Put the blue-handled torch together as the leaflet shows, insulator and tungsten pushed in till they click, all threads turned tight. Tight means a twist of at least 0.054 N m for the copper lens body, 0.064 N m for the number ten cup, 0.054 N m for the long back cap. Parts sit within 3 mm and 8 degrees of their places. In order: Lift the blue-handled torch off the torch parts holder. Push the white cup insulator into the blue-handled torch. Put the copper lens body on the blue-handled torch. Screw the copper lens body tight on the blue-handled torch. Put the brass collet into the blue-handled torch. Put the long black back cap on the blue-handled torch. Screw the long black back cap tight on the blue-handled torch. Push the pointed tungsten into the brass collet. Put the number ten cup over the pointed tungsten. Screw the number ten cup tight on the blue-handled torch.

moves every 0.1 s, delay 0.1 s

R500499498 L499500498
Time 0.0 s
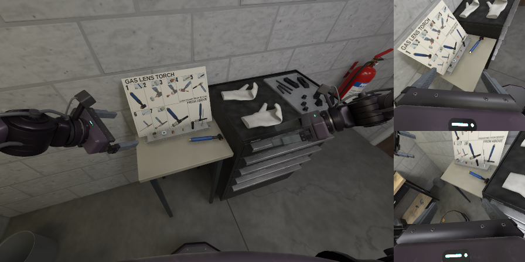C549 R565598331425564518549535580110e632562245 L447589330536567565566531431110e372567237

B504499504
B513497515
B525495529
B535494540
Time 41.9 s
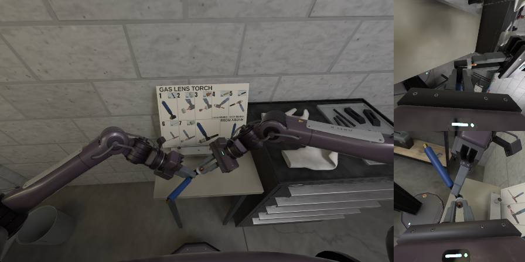C549 R506633318429569485464483592016e614563286 L498636313577564491564423500013e393593266

R500499499500500500496
hold
R500499499500500500496
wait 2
R500499499485515497500
R500499499469530494500
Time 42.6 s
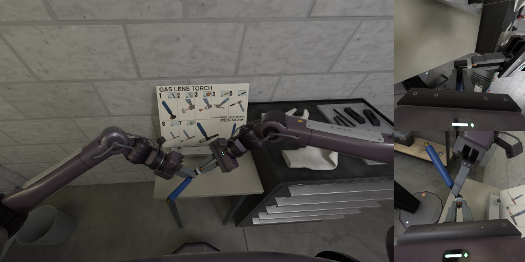C549 R506633318429569485464484592012e614563286 L499636313577564491564423500013e393593266

R500499499464535493500e499505500
R500500498464535492500
R500499498464536492500
R500499499464536492500
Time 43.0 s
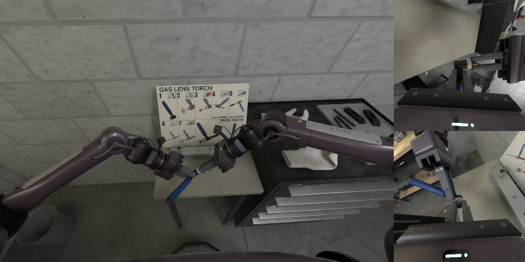C549 R506633318429569485517537591012e614565285 L499636313577563491564423500013e393593266

R500499499464535493500
R500499499464535493500
R501499498463536492500
R500499498463536492500e498504501
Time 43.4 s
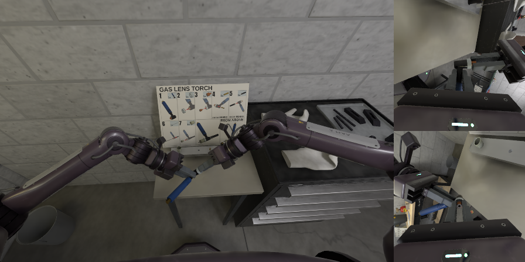C549 R506633318429569485560570538012e614568284 L499636313577563491564423500013e393593266

R500499499464535492500
R500499499464535492500
R500499499464535492500
R500499498464535493500
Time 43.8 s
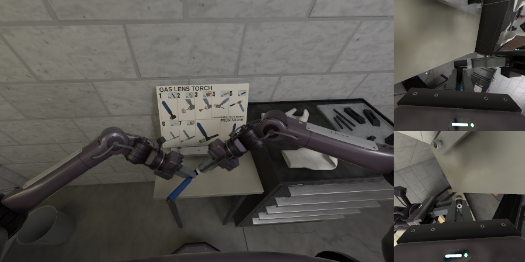C549 R506633318429569485569562463012e614571284 L499636313577563491564423500013e393593266

R500499499464535493500
R501499499463535492500
R501499499463535492500
R500499499464536492500e498504501
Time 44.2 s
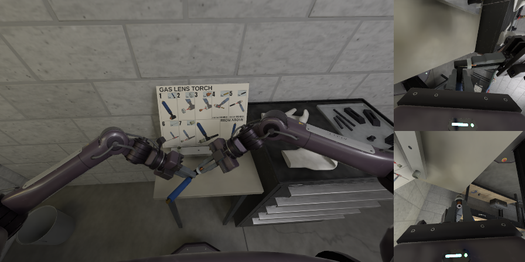C549 R506633318429569485537519409012e614574283 L499636313577563491563423500013e393593266

R500499499464535492500
R500499499464535492500
R500499498463535492500
R501499498463535493500
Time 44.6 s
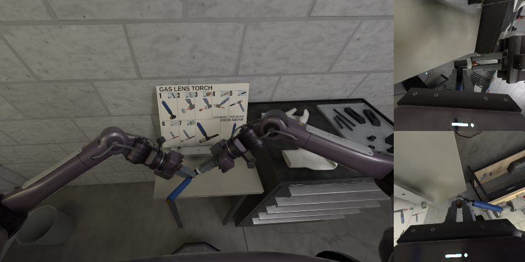C549 R506633318429569485484464408012e613576282 L499636313577563491564423501013e393593266

R501499499464535493500
R501499499464535492510
R500499499463536492500e497504501
R500499499466533493500
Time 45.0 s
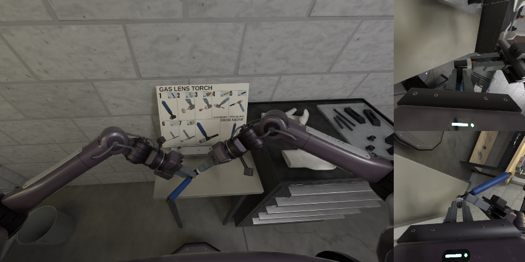C549 R506633318429569485440430460012e613580281 L499636313577563491564423500013e393593266

R500499499479520496500
hold
R500499498499501500500
hold
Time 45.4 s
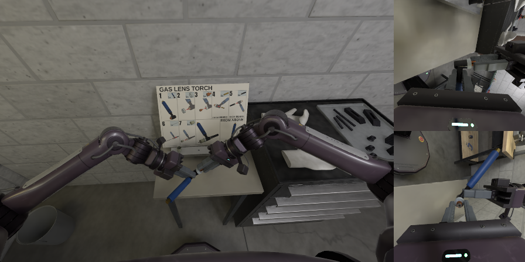C549 R506633318429569485431428495022e612581281 L498636313576564491564423500013e393593266

hold
hold
R500500499516485503500
R500500499531470506500
R500499499536465507500
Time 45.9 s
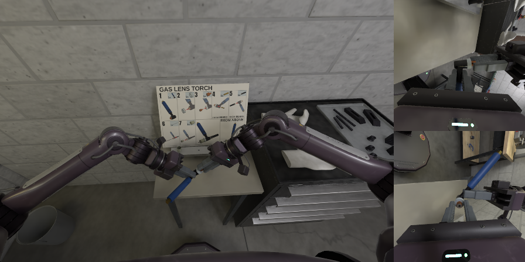C549 R506633318429569485433428482022e613581281 L498636313577564491564423500013e393593266

R500499499536465507500
R500499499536464508500
R500499499536464508500
R500500499536465507500
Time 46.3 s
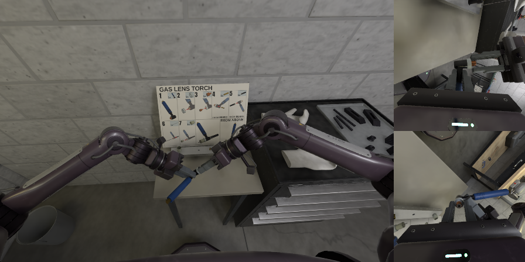C549 R506633318429569485469450419022e613578282 L499636313577564491564423500013e393593266

R500499499537465507500e501491504
R500499499537465508500
R500499499536465508500
R500500499536465507500
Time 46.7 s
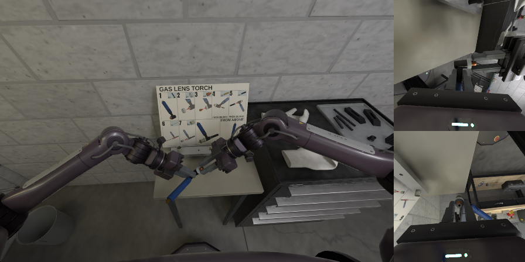C549 R506632318429569485522502403022e614575283 L499636313577564491564423500013e393593266

R500500499537465507500
R500499499537464508500
R500499498536464507500
R500499499536465507500e499492504
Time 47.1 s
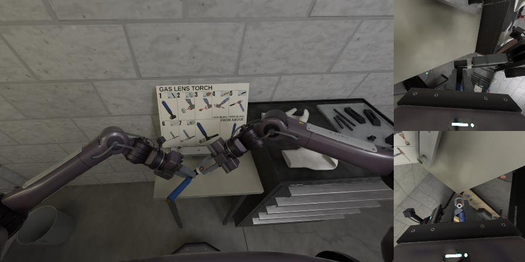C549 R506633318429569485563552443022e614572283 L498636313577564491564423500013e393593266

R500499499536465508500
R500499499536465508500
R500500498537465508500
R500500498537464508500
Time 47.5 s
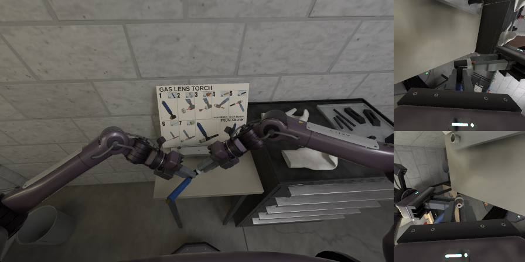C549 R506633318429569485567572515022e614569284 L498636313577564491564423500013e393593266

R500499499536464507500
R499499500536465507500e498491505
R499499499536465508500
R500499498536465508500
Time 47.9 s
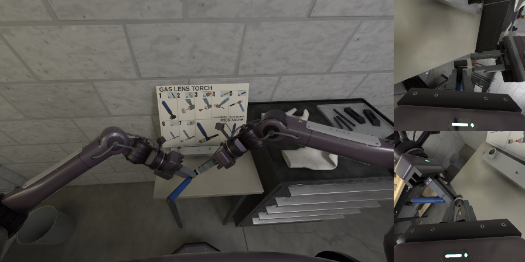C549 R506633318429569485533551580022e614566285 L498636313577564491564423500013e393593266

R501500498537465507494
R500499499537464507500
R500499499534467507500
R500499500521480505494
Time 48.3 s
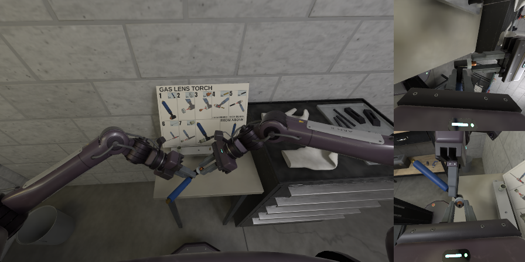C549 R506633318429569485479499598020e614563286 L498636313577564491564423500013e393593266

R500500499507493501494
R500500499501499500495
hold
R500499499499500500496
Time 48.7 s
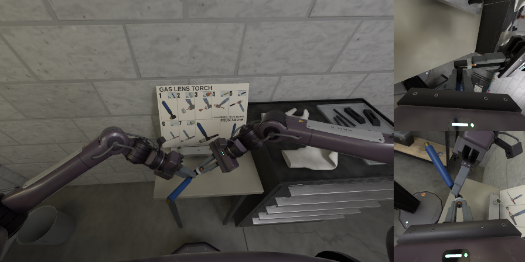C549 R506633318429569485462480590013e614563286 L498636313577564491564423501013e393593266

R500499499
hold
hold
R500500498485515497500
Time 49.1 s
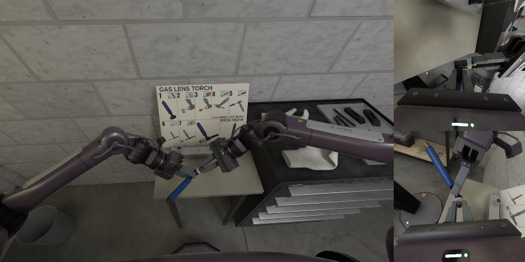C549 R506633318429569485462481591013e614563286 L499636313577564491564423501013e393593266

R500500498470530493500
R500500499464535492500e499504500
R500499499464535492500
R500499499464535493504
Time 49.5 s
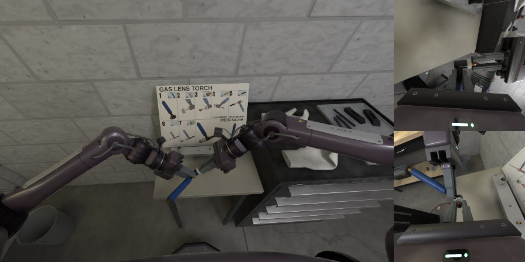C549 R506633318429569485504525597012e614564285 L499636313577564491564423501013e393593266

R500499499464535493500
R500500498464535492500
R500500498464536492500
R500499498464536492500
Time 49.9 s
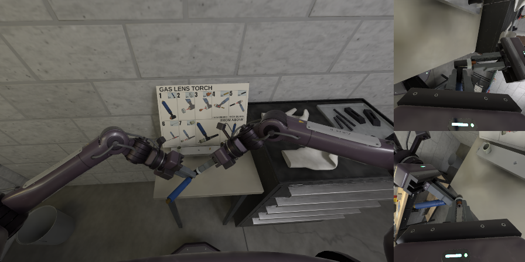C549 R506633318429569485552565555012e614567285 L499636313577564491564423500013e393593266

R500499499464535493500
R500499499464535493500e498504501
R500500499463535492500
R500499499463535492500
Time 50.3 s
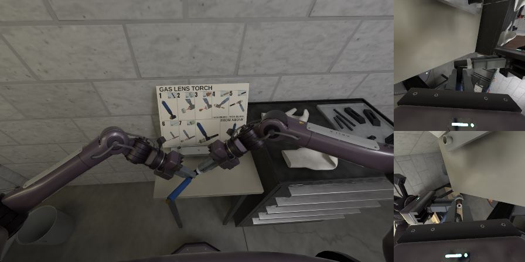C549 R506633318429569485570569481012e614570284 L499636313577564491564423500013e393593266

R500499498464536492500
R500499498464536492500
R500499498464535493500
R500500499464535493500
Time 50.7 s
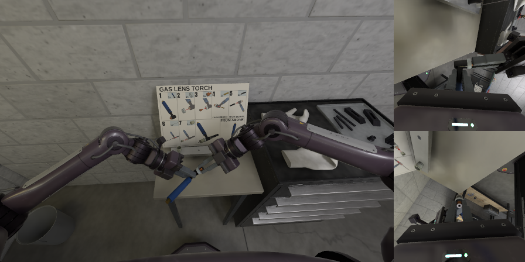C549 R506633318429569486548532418012e614573283 L499636313577563491564423500013e393593266

R500500499464535492500
R500499499463535492500e497504502
R500499499463535492500
R500499499464535493500
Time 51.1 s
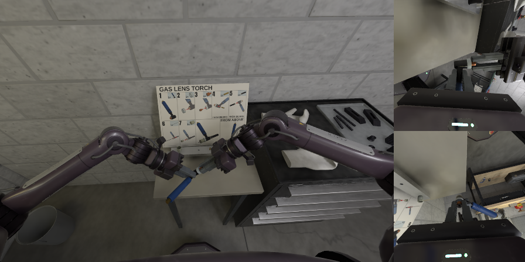C549 R506633318429569485498477403012e614576282 L499636313577563491564423500013e393593266

R500499498464535493500
R500499499463536492500
R500499499463536492500
R500499499464536493504
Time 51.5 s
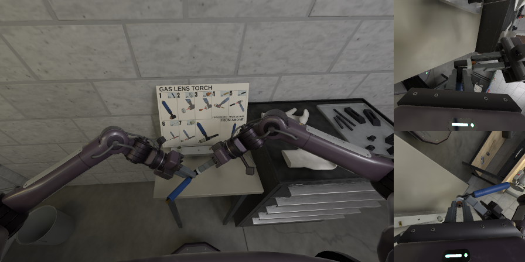C549 R506633318429569485449436443013e613579282 L498636313577564490564423500013e393593266

R500499499466533493500
R500499499479520496500
R500500499492508499500
hold
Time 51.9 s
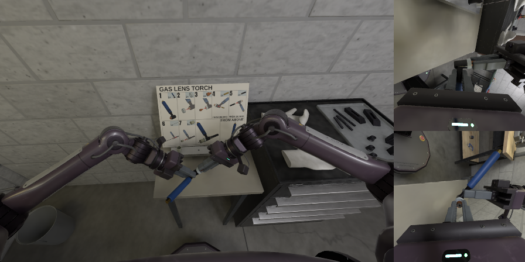C549 R506633318429569485431428494013e612582281 L499636313577564490564423500013e393593266

hold
hold
hold
R500499499500500500512
hold
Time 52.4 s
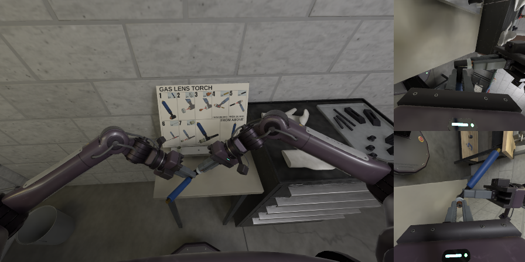C549 R506633318429569485431428495020e612582280 L498636313577564491564423500013e393593266

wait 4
R501498499
R502497499
R506494500502499500500e503492501
R510491502506497500500
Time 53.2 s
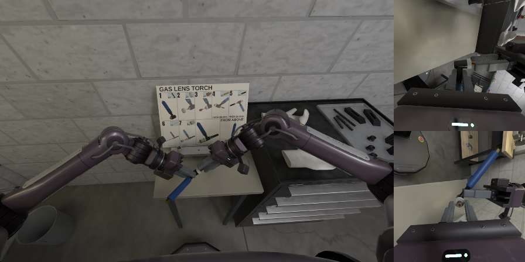C549 R506632318429569485431428495025e612581280 L498636313577564491564423500013e393593266

R512494505515493500493 L499499499502501500500
R509499508527488500500 L498499499505503500500
R506504511536483498500 L495499500511507499500
R504508512541479496500 L492498502518513498500
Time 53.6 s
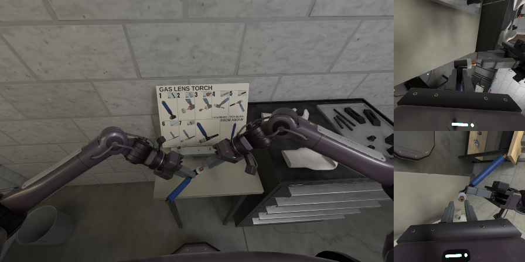C549 R510630321430571494433432471025e616577277 L498636313576564491564423496013e392593266

R503510512544478493500 L489498503523516498500
R503511512545477490500 L488498503526518498500
R504511512544477487500 L488498503527518499500
R503511512542477484500 L488497503527518499500
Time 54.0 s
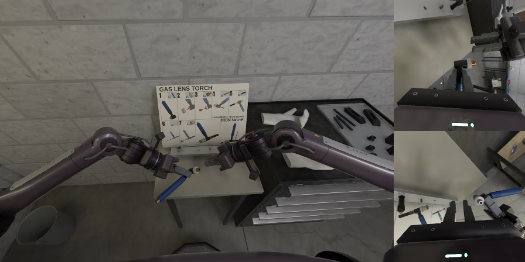C549 R512635327435574519448475418018e620576273 L494636314577564495556429457013e389589264

R504511512541478481500e501501497 L488497503527519499500
R503510513541478478500 L488497503527519500500
R504510513539479475500 L489498503527519501500
R503510511537480473500 L489498503527519501500
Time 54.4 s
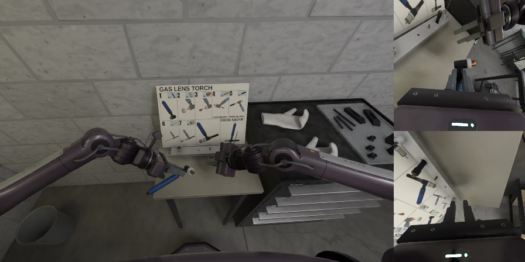C549 R514640333445570545482542411018e621577271 L489635316576565500538455419013e385585261

R503510510534481472500e494507505 L489497503525517501500
R503509510531483471500e491507509 L489497503523513501500
R503508510530485470500e489510510 L490497503522510502500
R504509509528486468500 L490498504521505503500
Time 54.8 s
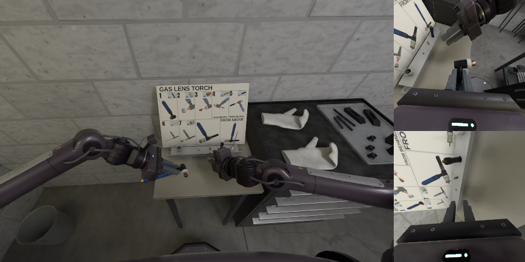C549 R515644338457563565530578445018e619580272 L484634318576565506516491402013e381581258

R504508509526487466500 L490498504520501503500
R504508510525488463500 L489497505519497504500
R503509511525489460500e467515529 L488496506519495504500
R503508511523490459500 L487496507519494505500
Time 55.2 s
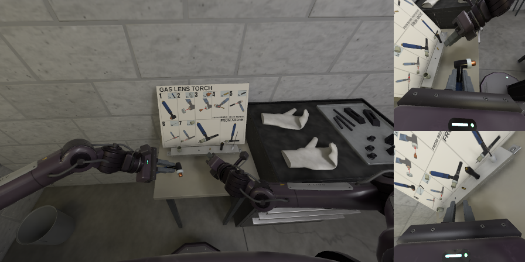C549 R517648343472552581576564486018e611586279 L479633321573564524512522403013e377577250

R504507511521492459500 L487497507520493506500
R503506511516495466500 L488496506519493506500
R501505511511497476500 L488496505518493506500
R500503509506498487500 L491497504514495505500
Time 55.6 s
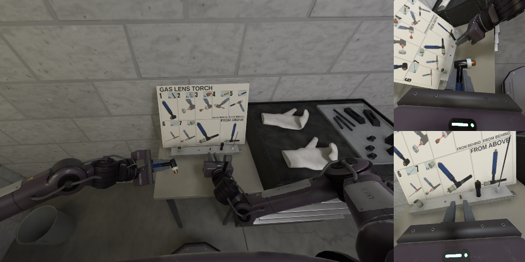C549 R519652348487538592599512509018e596592290 L474632324564560549518550415013e374572242

R500502506e496505499 L495498502510496504500
R500501503501500499500 L498498501
L500498499
L500498499501500500500
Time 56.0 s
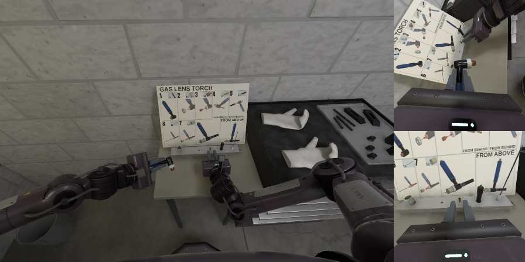C549 R519653351490534594599499511018e592594291 L471631326557554562519564426013e373570239

hold
hold
R501499499
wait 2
R502499499
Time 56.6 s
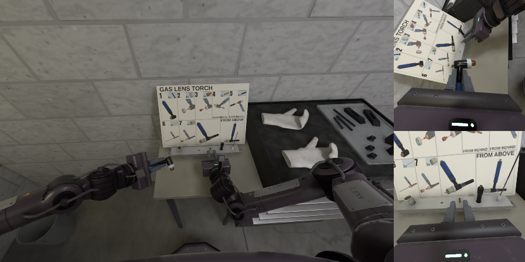C549 R519653351490534594599499511018e592594291 L470631326557554562519564426013e373570238

hold
R501499499
hold
hold
R500501503
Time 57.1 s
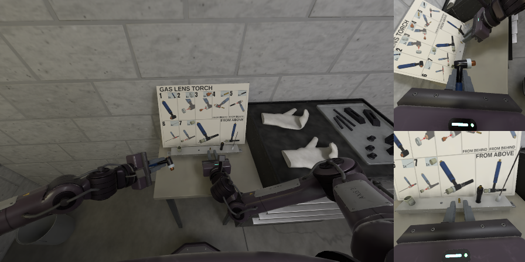C549 R519653352490534594599499511018e592594290 L471631326557554562519564426013e373570238

R500502508
R499504512
R499505514
R499503510
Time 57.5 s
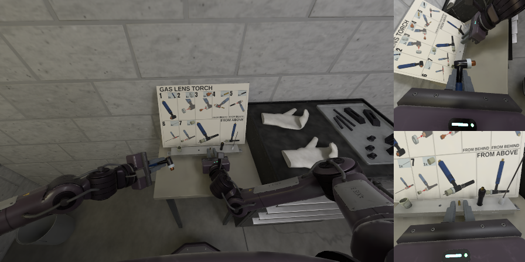C549 R518655356490534594599499510018e592594291 L471631326557554562519564426013e373570238

R500501505
hold
hold
hold
R500500499500500501482 L501500499
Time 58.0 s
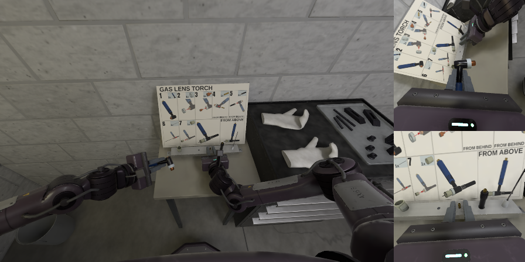C549 R518656358490534594599499511018e592594291 L471631326557554562519564426013e373570238

hold
hold
R501499499
hold
